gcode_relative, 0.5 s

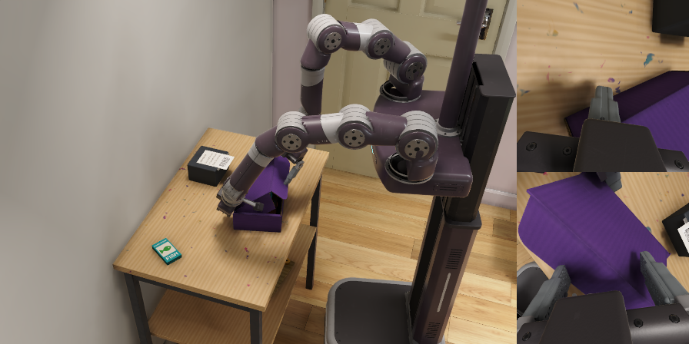R 439 -13 158, 44 15 -89, 77 -57 29, 94. L 590 67 53, 21 -49 -85, -41 -83 37, 0. Base. Camera 318 1453 1403, 9 -76 -65, -99 -11 -1

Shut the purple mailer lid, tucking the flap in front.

T1 G91 G1 X16.9 Y1.1 Z-25.9 A0.3 B8.4 C1.3 S93.7
